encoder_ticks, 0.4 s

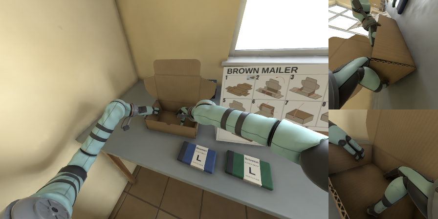R joints 103 10 -89 55 90 -32 64, 589 224 15, -17 44 -88, 88 47 7, 81, tips 14 -9 102, 18 88 105, 4 90 105. L joints 22 48 14 107 91 -73 -34, 563 361 30, 52 7 -85, -51 82 -25, 20, tips 10 -31 102, 16 -61 105, 3 -67 105. Torso joints 143. Base. Head 29 28. Camera 207 44 460, 63 42 -65, 46 -88 -12
3224,2163,1031,2679,3073,1689,2779,81,14,-9,102,18,88,105,4,90,105,2296,2591,2205,3264,3081,1212,1661,20,10,-31,102,16,-61,105,3,-67,105,143,0,0,2048,2373,2361

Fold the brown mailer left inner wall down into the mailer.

3211,2147,1035,2652,3106,1673,2749,70,9,-6,102,18,89,104,-2,78,107,2302,2599,2209,3260,3092,1210,1664,0,18,-65,83,17,-34,95,4,-51,101,142,0,0,2048,2373,2361
